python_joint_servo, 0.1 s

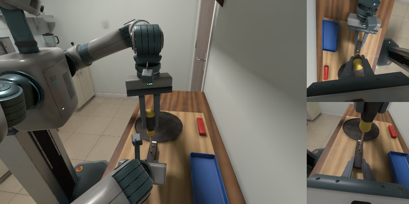R joints 73 81 -86 125 -69 44 -46, 473 -276 50, 19 68 -71, 96 -26 0, 29. L joints 111 -14 -91 76 111 -89 3, 484 -238 207, 0 0 -100, -100 -5 0, 29. Torso joints 605. Base. Camera 455 -623 505, 9 87 -49, 99 -12 -2
right.servo_j([1.271, 1.422, -1.502, 2.182, -1.201, 0.772, -0.801])
right.gripper.move(0.029)
left.servo_j([1.933, -0.251, -1.592, 1.329, 1.937, -1.546, 0.054])
left.gripper.move(0.029)
torso.move(0.605)
base.move(0.000, 0.000, 0.000)

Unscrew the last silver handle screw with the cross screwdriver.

right.servo_j([1.270, 1.422, -1.503, 2.180, -1.200, 0.772, -0.803])
right.gripper.move(0.000)
left.servo_j([1.980, -0.255, -1.661, 1.325, 2.002, -1.486, 0.623])
left.gripper.move(0.000)
